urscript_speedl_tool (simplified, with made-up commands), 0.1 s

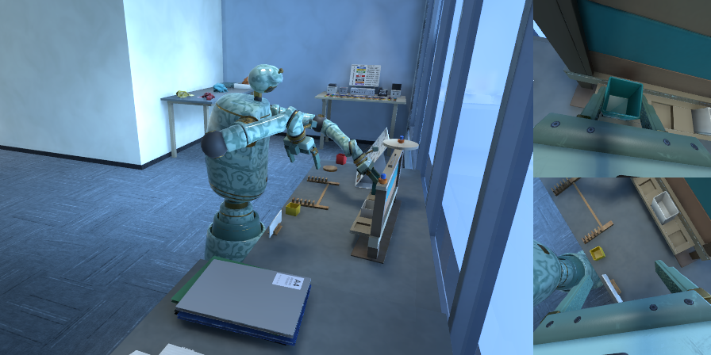R 157 434 1345, 30 88 36, 76 0 -65, 110. L 548 609 1605, 66 69 -30, -42 0 -91, 53. Base. Camera 744, 1 35 94, 100 -2 0

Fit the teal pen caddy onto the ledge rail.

right: speedl(in_tool([0.000, 0.000, 0.000, 0.00, 0.00, 0.00]), a=5)
right: rq_move(0)
left: speedl(in_tool([0.003, 0.007, 0.005, -0.05, 0.01, 0.06]), a=5)
left: rq_move(92)
set_base([0.000, 0.000, 0.00])
